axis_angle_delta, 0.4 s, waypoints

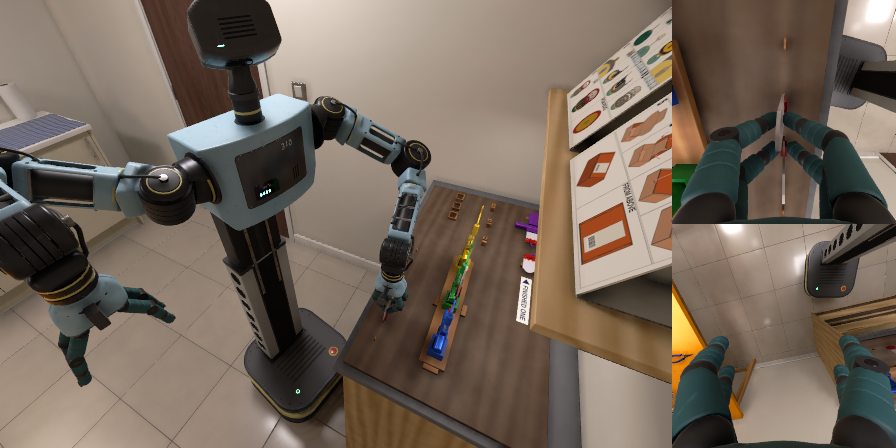R 224 -431 1269, 0 0 -100, 0 100 0, 112, tips 19 -66 131, 19 66 131, -19 66 131, -19 -66 131. L 409 103 931, 0 0 -100, -98 -22 0, 1, tips 19 6 130, 19 -11 131, -19 -11 130, -19 11 130. Base. Camera 661 -387 1725, -51 55 -66, 76 65 -3

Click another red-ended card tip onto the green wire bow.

right position: 0.0 0.0 0.0; rotation: -0.54 -0.84 0.02 0.1; thumb: 0.0 0.0 0.0; index: 0.0 0.0 0.0; middle: 0.0 0.0 0.0; ring: 0.0 0.0 0.0
left position: 1.3 1.0 8.1; rotation: 0.61 0.74 0.28 0.1; gripper: 0.5; thumb: 0.0 0.2 0.0; index: 0.0 -0.2 0.1; middle: 0.0 0.5 0.1; ring: 0.0 -0.5 0.1
base: 0.0 0.0 0.0
